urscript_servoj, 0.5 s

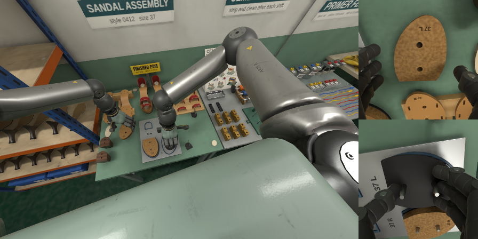R joints 94 17 -118 116 -64 -9 16, 388 -63 74, 0 0 -100, -99 17 0, 46, tips 0 -32 145, 23 27 146, 0 32 146, -23 27 146. L joints 92 27 -120 85 -62 4 40, 563 183 57, 0 0 -100, 32 95 0, 96, tips 0 57 145, 23 -56 147, 0 -56 147, -23 -55 147. Torso joints 832. Base. Head -19 58. Camera 121 -21 704, 50 -17 -85, -33 -94 0
servoj([1.6327, 0.3048, -2.0672, 2.0330, -1.1162, -0.1575, 0.2745]) # right
rq_move(162) # right
set_thumb([0.000, -0.032, 0.145]) # right
set_index([0.023, 0.027, 0.146]) # right
set_middle([0.000, 0.032, 0.146]) # right
set_ring([-0.023, 0.027, 0.146]) # right
servoj([1.6017, 0.4678, -2.0864, 1.4862, -1.0756, 0.0650, 0.7000]) # left
rq_move(61) # left
set_thumb([0.000, 0.057, 0.145]) # left
set_index([0.023, -0.056, 0.147]) # left
set_middle([0.000, -0.056, 0.147]) # left
set_ring([-0.023, -0.055, 0.147]) # left
set_torso([0.832])
set_base([0.000, 0.000, 0.0000])
set_head([-0.3342, 1.0130])

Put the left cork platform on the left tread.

servoj([1.6128, 0.2679, -2.0702, 2.0042, -1.1053, -0.1612, 0.2206]) # right
rq_move(192) # right
set_thumb([0.000, -0.029, 0.145]) # right
set_index([0.023, 0.028, 0.146]) # right
set_middle([0.000, 0.028, 0.146]) # right
set_ring([-0.023, 0.028, 0.146]) # right
servoj([1.5900, 0.4572, -2.0965, 1.4532, -1.0656, 0.0657, 0.6698]) # left
set_thumb([0.000, 0.058, 0.145]) # left
set_middle([0.000, -0.055, 0.147]) # left
set_ring([-0.023, -0.056, 0.147]) # left
set_base([0.000, 0.000, 0.0001])
